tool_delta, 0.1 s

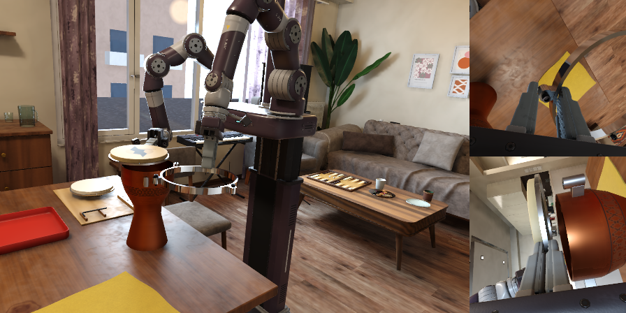R -278 276 1123, -2 3 -100, 0 100 3, 5. L -52 246 867, -5 95 -31, -12 -31 -94, 26. Base. Camera 575, 2 24 97, 100 -8 0

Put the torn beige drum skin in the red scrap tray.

R547491499498517500495 L499501498499500500474 B500500500
